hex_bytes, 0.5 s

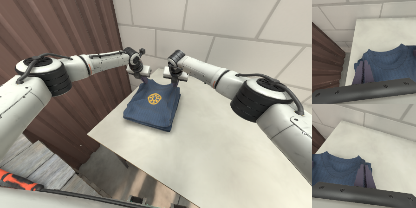R 127 402 567, 16 85 51, 96 0 -30, 5. L -73 407 615, 16 85 50, 96 0 -29, 5. Base. Head 8 46. Camera 503, 0 72 70, 100 0 0

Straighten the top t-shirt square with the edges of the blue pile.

82E8318877F77E07FCF7780C7C887280D7D8805FFF800800800800800
